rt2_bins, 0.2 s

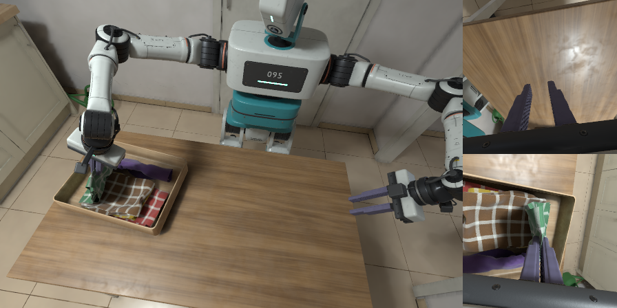R 493 -505 164, -5 -41 -91, -11 -90 42, 3. L 474 298 147, -10 -50 -86, 99 -3 -10, 31. Base. Camera 829 -77 800, -59 -3 -80, -14 99 6

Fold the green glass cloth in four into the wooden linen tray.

0 130 136 123 125 129 128 254 128 128 128 128 128 128 194 128 128 128
